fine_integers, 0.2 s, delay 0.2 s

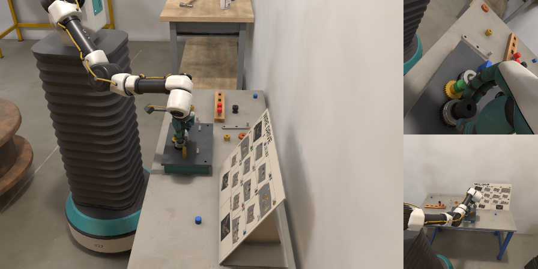R 480 -346 909, 3 1 -100, -17 98 0, 30, tips 15 24 124, 24 69 125, 6 69 125, -10 40 66, -21 39 59. Base. Camera 761 -1449 1696, -15 81 -57, 98 18 0
48032,-34607,90878,-2707,30978,89,3012,1464,2408,12422,2355,6934,12507,598,6907,12517,-985,3997,6592,-2136,3856,5909,0,0,0

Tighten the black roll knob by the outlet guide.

47761,-34667,90933,-2626,31022,97,2599,1464,2708,12422,2355,6634,12506,598,6607,12517,-988,3987,6589,-2113,3859,5917,3,4,0
